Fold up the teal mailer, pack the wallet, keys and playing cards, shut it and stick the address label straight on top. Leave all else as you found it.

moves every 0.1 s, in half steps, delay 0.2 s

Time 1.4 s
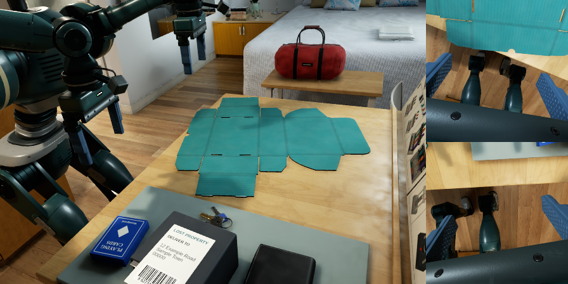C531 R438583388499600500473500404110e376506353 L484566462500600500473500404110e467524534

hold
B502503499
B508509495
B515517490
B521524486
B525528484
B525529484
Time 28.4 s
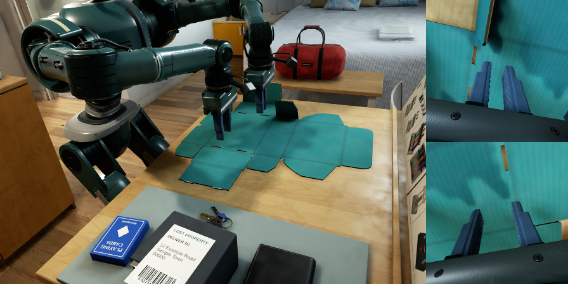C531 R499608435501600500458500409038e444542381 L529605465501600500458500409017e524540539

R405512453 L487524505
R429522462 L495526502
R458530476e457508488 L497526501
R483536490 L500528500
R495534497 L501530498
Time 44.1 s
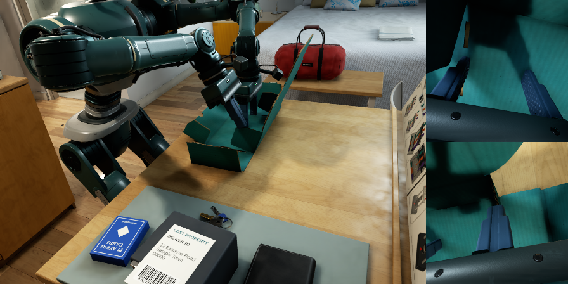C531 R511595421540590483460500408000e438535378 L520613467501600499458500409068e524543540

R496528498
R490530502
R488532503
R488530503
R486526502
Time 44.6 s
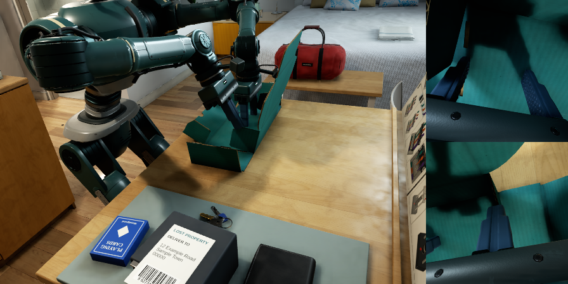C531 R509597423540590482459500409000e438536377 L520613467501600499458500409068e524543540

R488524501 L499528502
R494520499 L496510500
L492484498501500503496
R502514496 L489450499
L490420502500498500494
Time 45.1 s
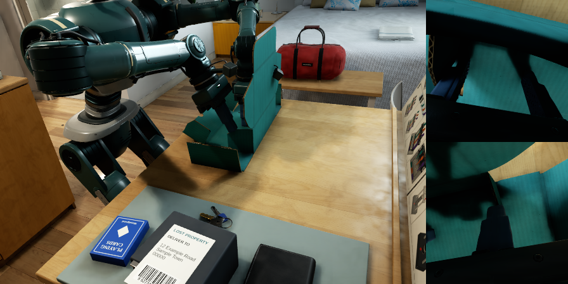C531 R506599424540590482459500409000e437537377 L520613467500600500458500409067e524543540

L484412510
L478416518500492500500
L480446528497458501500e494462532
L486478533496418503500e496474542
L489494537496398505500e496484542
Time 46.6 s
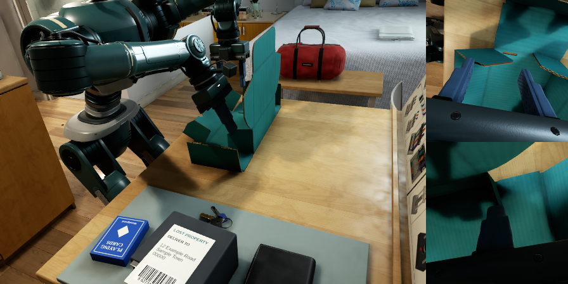C531 R506599424540590482459500409000e437536377 L509593486503600493591494459058e520527563

L531512486
L540514481
L540518481
L540522481
L537526482
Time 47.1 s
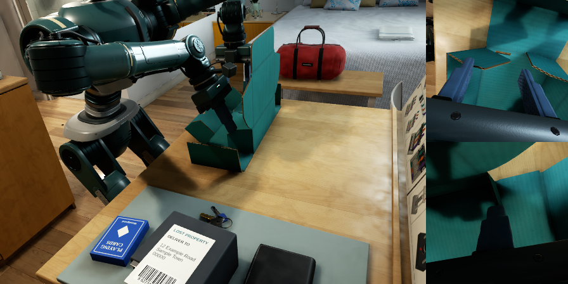C531 R505599424540590482459500409000e437537377 L514593484501600493591496458058e521529561

L535530483501500498500
L533534482
L533538482502500501500
L528540487
L515534492500500500500
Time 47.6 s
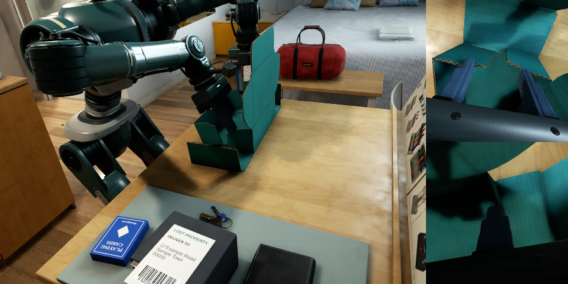C531 R505599424540590482459500409000e437537377 L523595479500600494591497458057e522531557

hold
L498524499501500498500
hold
L497524501
R502508496500500504515
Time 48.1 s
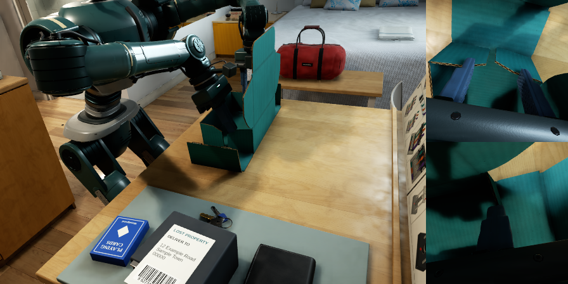C531 R506599424540590482459500409000e437537377 L526596477499600494591499458057e523533554

R496476498
R491446500503500504531
R488452497506500507500
R487482490508500515530
R490498484509498518500
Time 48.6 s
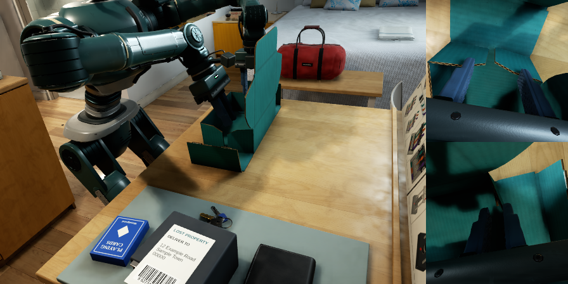C531 R504593424539590483459500409017e435534376 L527596477500600494591498459057e523532554

R490500484509498518528
R488500483509500518500
R488500483510500516526
R488498483510500516500
R488498483509500518524
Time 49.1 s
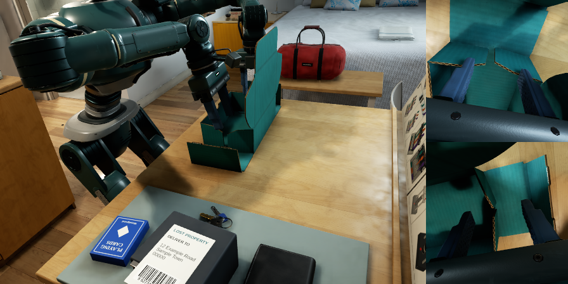C531 R500590420524597492460502409066e432533375 L527596477500600494591497459057e523532555

R487500485509500518500
R487500485509500518523
R488500483509498518500
R490506484510498516500e496500498
R496542494506500510500
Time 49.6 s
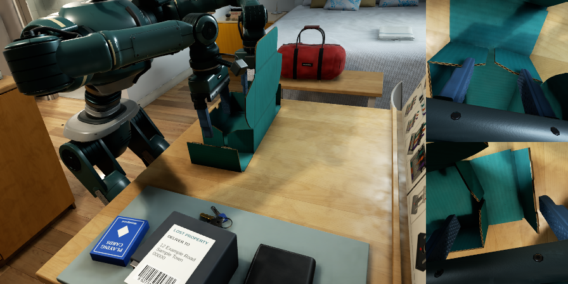C531 R497590416508600501459504409108e430534374 L527596477500600494591497459057e523532555

R502580501
R506598507
R505596509
R506574512
R508546515
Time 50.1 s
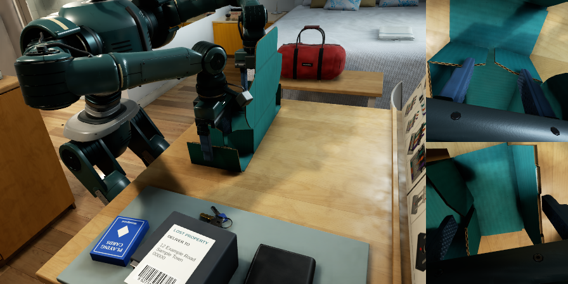C531 R496606415502600505459505409110e431540373 L527596477500600494591497459057e523532555

R512522521
R513504524
R512488526e515486510
R508466515e505480504
R508450517e501478503 Le501504498
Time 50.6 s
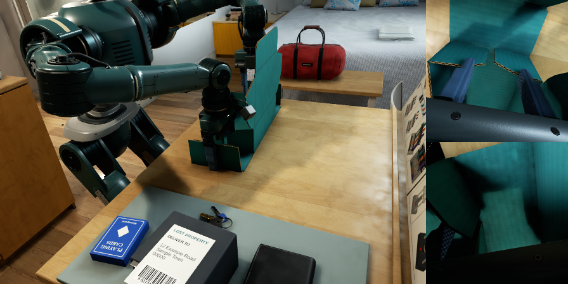C531 R498614419502600503459504409110e436545376 L527596477500600494591497459057e523532554

R508452520
R508470517
hold
hold
hold
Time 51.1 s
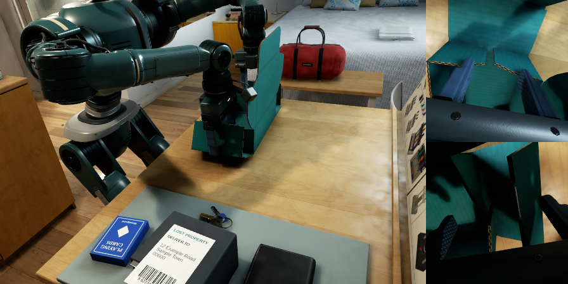C531 R499605422502600504459504409110e438540377 L527596477501600493591496459058e522532555

R497510492
R492522479
R492542479
R495552487
R502536501504500497500
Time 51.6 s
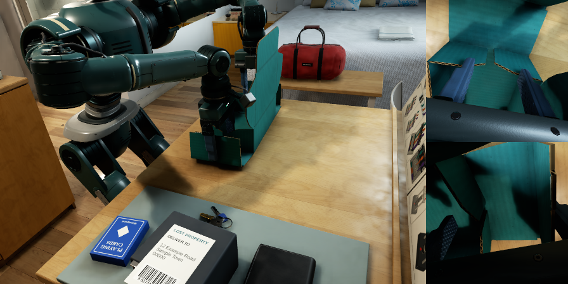C531 R498608420502600505459505409110e436541375 L527596477501600493591497459057e522532555

R507506512509500495500
R509478518514500493500
R508460515517500492500
R509448518518500491500
R510448520520500492500
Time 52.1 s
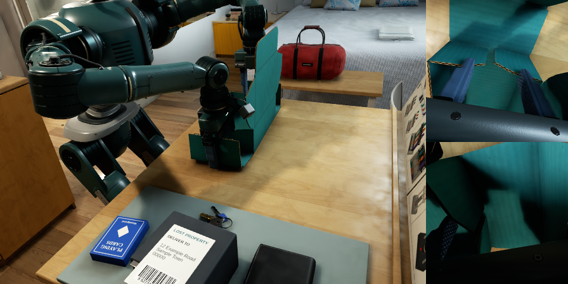C531 R498611421505599511459513410110e434545374 L527596477500600493591497459057e522532554

R512450526520498492500
R516454532520498492500
R518460537520500492500e496494498
R519464540522500491500e498498499
R521470545523498489500e502502501
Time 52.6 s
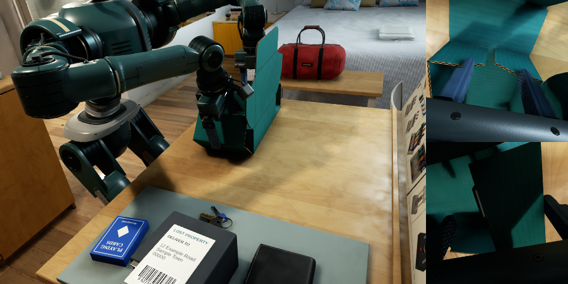C531 R501598427513595528461531413110e430543372 L527596477500600493591497459057e522532554

R520480543525500490485
R510488520528500489500 L496524505
R500496496530500488472
R494502484520500490500
R496506485508500497476
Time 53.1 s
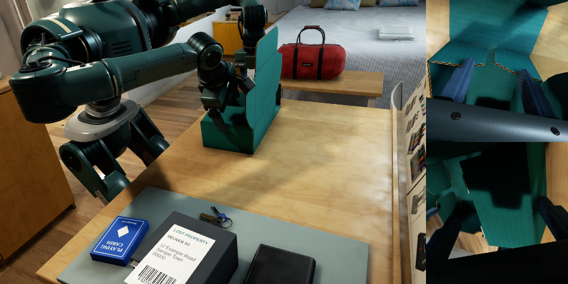C531 R505592435521586546465550421099e428545372 L527596477500600493591497459057e522532554

R497508488
R497512488500500500479
R497514488495500502500
R498512490489500504500
R501508494
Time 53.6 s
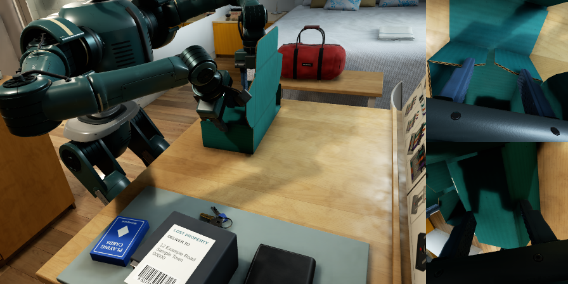C531 R503594431524581553467559426053e422549369 L527596477500600493591497459057e522532555

R501504498
hold
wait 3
R501502503
R500502504
hold
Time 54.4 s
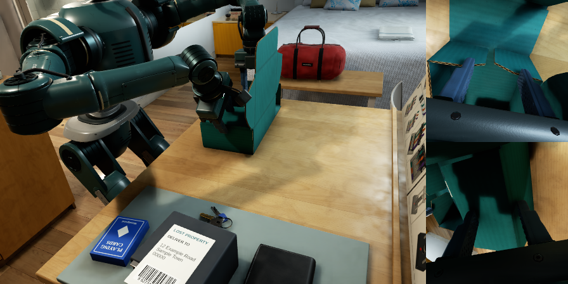C531 R502595430523584550466555423052e422548369 L527596477500600493591497459057e522532554

hold
hold
R504510500473502505496
R510518498445504509492
R515520496435506502500
R518526491437508492494
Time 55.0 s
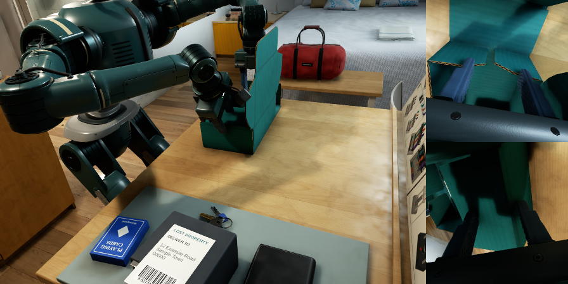C531 R502596430522588543465548420049e425547370 L527596477500600494591497459057e522532555

R518534486442510482500e548468529
R520536485449508472489
R521534483463506465500
R521532483477502465485
R512530484488500474500
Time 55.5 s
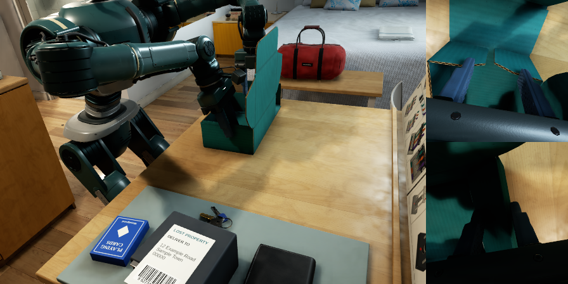C531 R506603427533594489460503408030e439537378 L527596477500600493591497459057e522532554

R505532485497500488500
R503536488
R503534488500502500492
R501524489499502502484
hold
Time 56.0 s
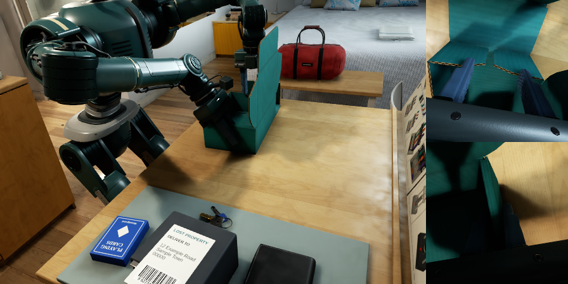C531 R508607425551583478460500408016e439541377 L527596477500600493591497459057e522532554

hold
hold
hold
R502530496503502504508
R503540499
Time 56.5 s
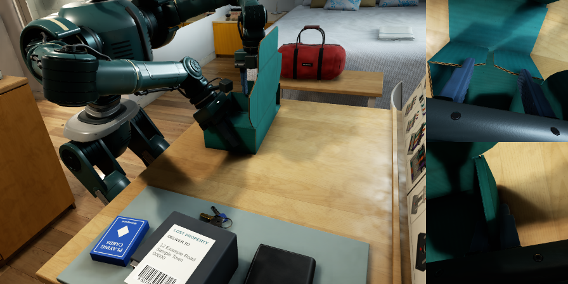C531 R508609424551583478461499408008e439542377 L526596477500600493591497459057e522532554

R503550499
R502554501
R503550499501502503508
R504546500501502498513
hold
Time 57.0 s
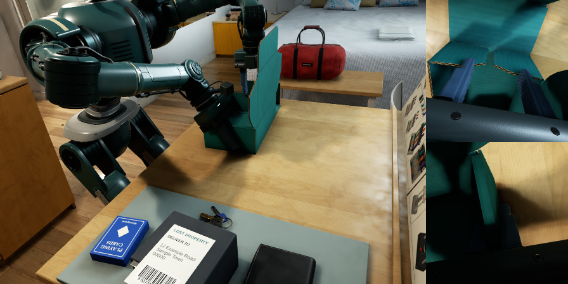C531 R508611424550583478460500408010e439543377 L526596477500600493591497459057e523532554

hold
hold
hold
hold
R505510498494502495505
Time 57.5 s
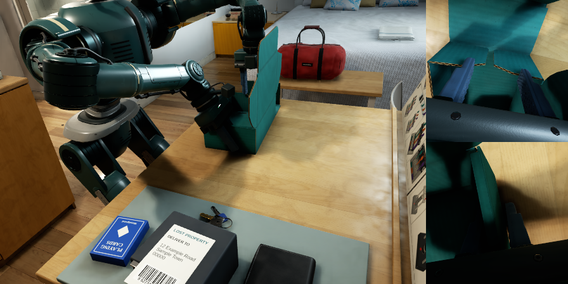C531 R508612424549585481460502408023e439543377 L526596477500600493591497459057e523532554

R502480501495502497509 L496518505504502502509
R493446506500502509500 L490480506
R480420508508502526504 L484444510502506501516
R473412509514502540500 L491446514498534499500
R475418515520500547488 L500478520499566497509
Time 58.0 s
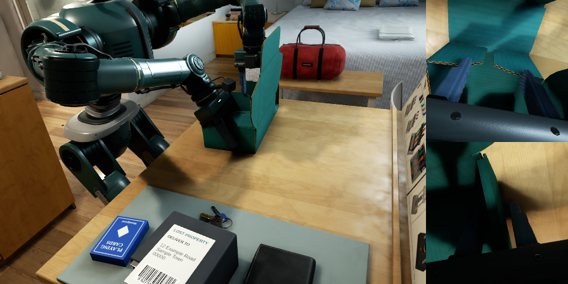C531 R507606425545587481460500408032e439540377 L526595478499600495591499458066e522531555

R494446531524500551500 L506500520499582497500e499506521
R510480545523500549486 L506502520499584497509e499506521
R514526544514498531500 L505502522500582496500e499508521
R511566532 L505502522500582496509e499510521
R506592516502500501500 L504502520500582496500
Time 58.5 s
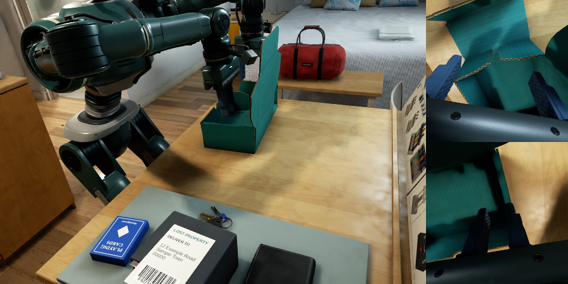C531 R504590430509599496459500409021e445532383 L525588482499600494561496421088e521530560

R503594504e514540504 L506500520499582497509
R500578500e506530501 L505502522499584497500
R500558500 L503502521499578497500
R500542500 L501500512501548498500
R501530498
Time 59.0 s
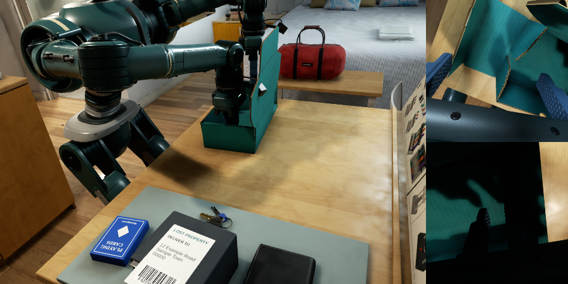C531 R506611436500600500460500408020e451541386 L527588489498600494480494402110e521533566

R501526498
L503504499500500500500
hold
hold
hold
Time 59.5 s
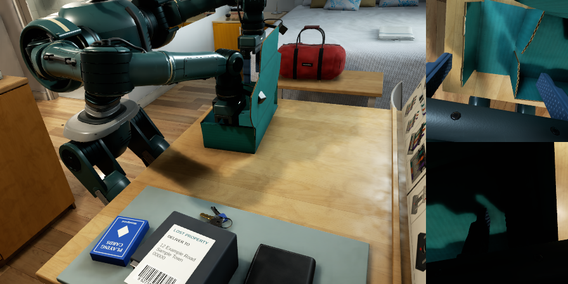C531 R505614436501600500460500408021e451543387 L526588490498600495459495409110e521534567

hold
L504502500
L505504498
hold
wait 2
L504542497500498500500
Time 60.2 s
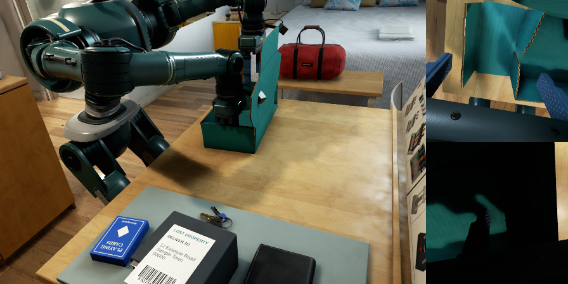C531 R505614436500600500460500408021e451543387 L527588490498600495460495409110e521534567

L504584495500496500500
L503602495500494500500e507536494
L503596495500494500500
L500574491
L498548486
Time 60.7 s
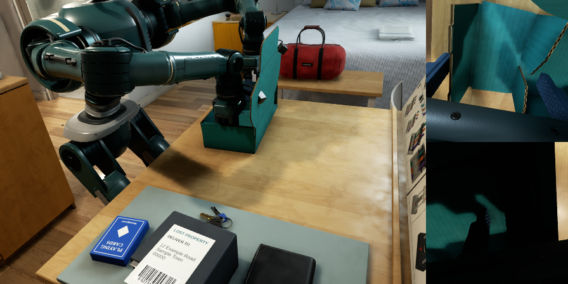C531 R505614436500600500460500408021e451543387 L527605490498600495462495407110e522540566

L493524477
L493506472
L492484474
L496464485
L494450480
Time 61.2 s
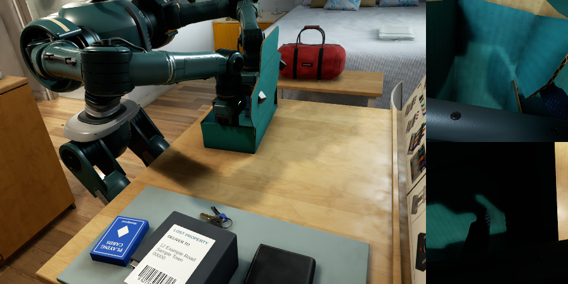C531 R505614436500600500460500408021e451543387 L525613486499600497464496407110e523544561

L494456480
L500482496
L508514515
L510542520
L508552511
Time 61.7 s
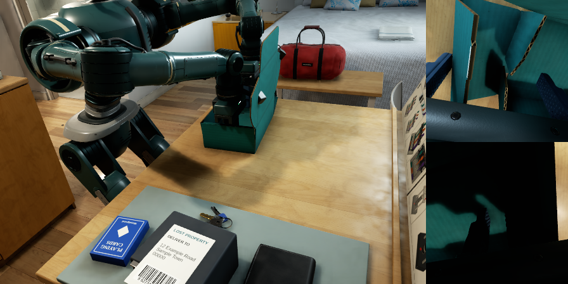C531 R505614436501600500460500408021e451543387 L525605484499600496463495407110e523541560

L502536496496500503500e500510504
L498508486491500505500
L497478483487500505500
L497458483483500508500
L494448480480500508500
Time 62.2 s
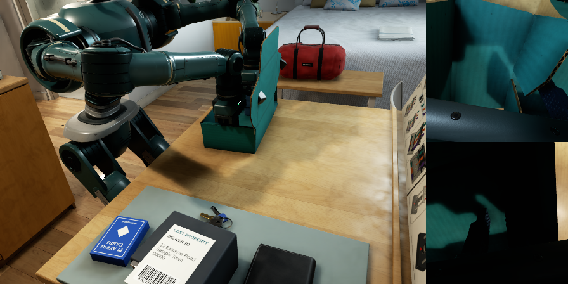C531 R505614436500600500460500408021e451543387 L525612485497600491464491407110e523544563

L493450477480502508500
L491454472480502508500
L489456466480500508500
L488460461479500508500
L487466458478500509500
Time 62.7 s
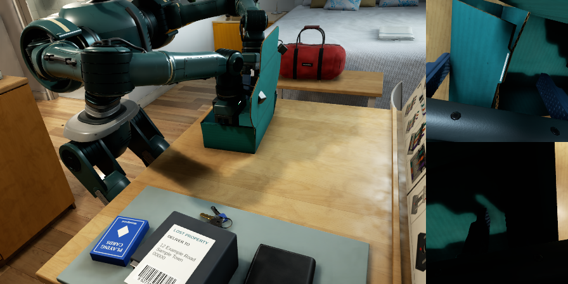C531 R505614436500600500460500408021e451543387 L523598480490596475465473410110e522543568

L484474455478500509500
L486482456475500510485
L493490477472500513500
L505496503470500512475e486528549
L508502511479500508500
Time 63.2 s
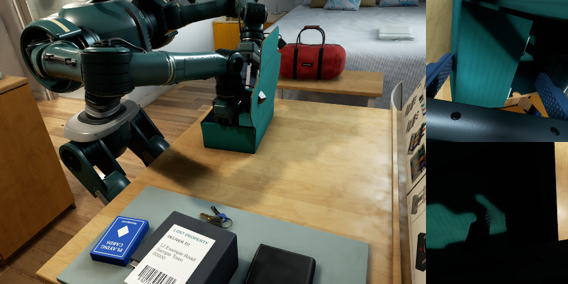C531 R505614436500600500460500408021e451543387 L519591470483588455468452418101e522544568

L506506507490500502478
L506508507497502501500
L506508507499502502479
L506510505504500500500
L505510504508500497500
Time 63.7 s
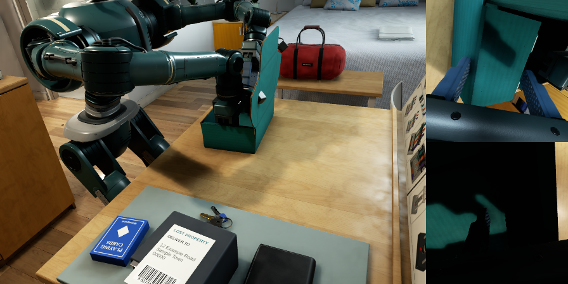C531 R505614436500600499460500408021e451543387 L521592474479581446470442425067e519549576

L504506500506500496500
hold
L503504499
hold
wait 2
L501504498
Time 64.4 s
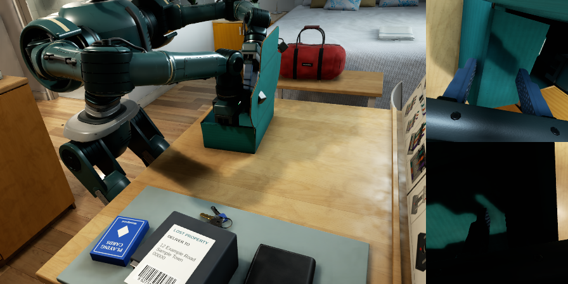C531 R506614436500600500460500408021e451543387 L521593475481584449469445422052e519549576

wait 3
L501512498523500484496
L504520497545498466492
L509522495547494456500e519440418
L515528496539492450494e513450422
L523534498528490445500
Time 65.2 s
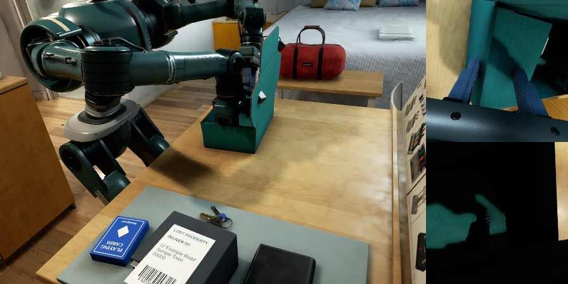C531 R506614436500600500460500408021e451543387 L521595475491593463464463414044e521544569

L527540495516492443489
L528538498500494449500
L526536497488498459490
L521530501490500475490
L518532504494502488490
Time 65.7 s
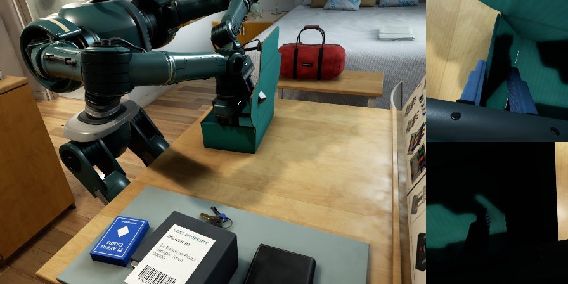C531 R506614436501600500460500409021e451543387 L526603475540591485464500407028e523537553

L515536505
L512538503500500500492
L510530502502498501493
L504524500501500503495
hold
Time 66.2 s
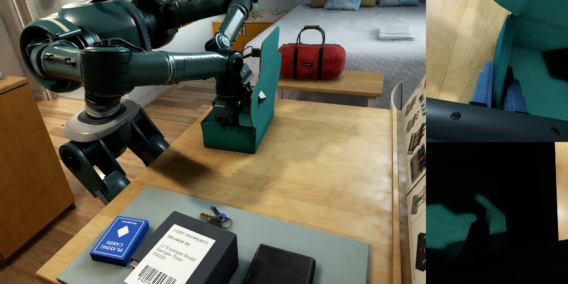C531 R506614436501600499460500409021e451543387 L529607476552583479463500407009e524540555

hold
hold
L505524498503500504508
L505534498
L504544500
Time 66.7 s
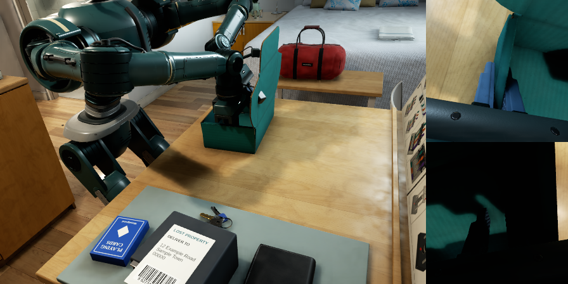C531 R506614436501600500460500409021e451543387 L529607476552583480464500407008e524540555

L503546499
L503552499501500503500
L504548500499502502508
L504544500501500498513
L504544500499500497500
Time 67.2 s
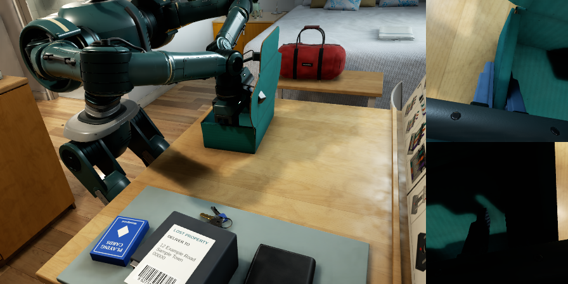C531 R506614436501600499460500409021e452543387 L529610476550584480464500407010e524541554

hold
hold
L508540502
hold
hold
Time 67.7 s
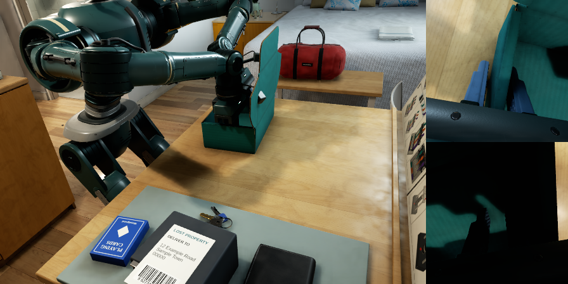C531 R506614436501600499460500409021e451543387 L528610476548585480463498407023e524542555

R500494500 L510510498502500492505
R500458500 L508478497503500495509
R501422498 L497444501505500504500
R498406499 L480418508511500523504
R497412501 L475412510517500539500
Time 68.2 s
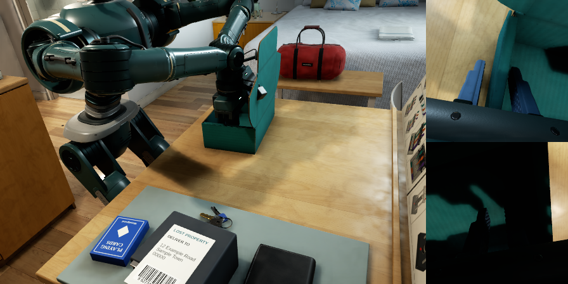C531 R506608436500600500460500409020e451541386 L529607476546587481463500407032e524540555

R497424496500500500519 L476418513519500544500
R488448483 L479442539514502535500
R475472468499498502535e468482478 L486470571508502521504
R470482461 L492486587504502515500
R468484460500498500537 L494488588505504513500
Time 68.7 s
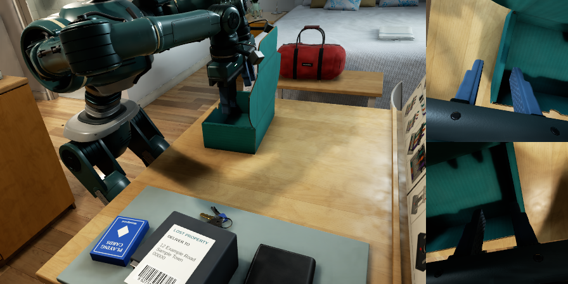C531 R504589433501600500460500408037e447532385 L523588483517598493462500408039e522530559

R469484459500498500500 L495488586507504514500
R469484454500498500538 L494488588507504512504e469504574
R469484452500498500500 L494488588507504512500
R470484446500500500526 L493488581506502512500
R479488424498516499500 L496494551505502509500
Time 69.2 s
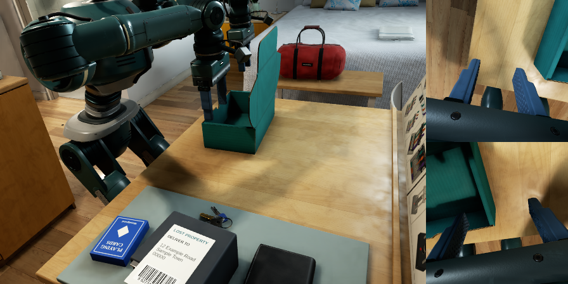C531 R495584422501600500462500408082e436530378 L521584507505600498459500409044e515532581

R488494404495534496500
R497498390494552493500e447502481
R502500388493568492500e453498487
R506500390491574491500
R508500389490576493500
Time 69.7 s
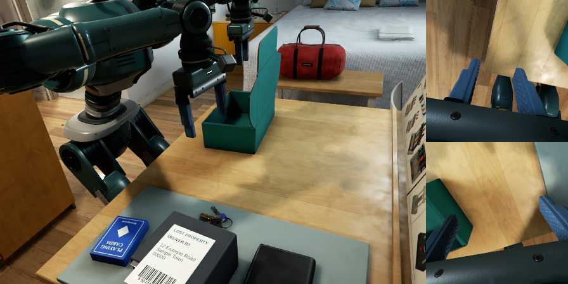C531 R491581398504600496436500423104e421531371 L520583516500600500457500410044e511534589

R510500390489576495500
R512500391488576497500
R514500391487576498500
R512502391487576500500
R514502391486576502500
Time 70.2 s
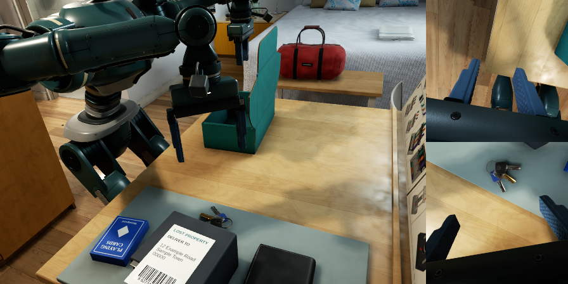C531 R494581368502599484401499484104e417532370 L520583516500600500458500409044e511534589

R515500394488572503500
R512500408488562503500
R510502423490552502500
R509502434490546502500
R507502457493530501500
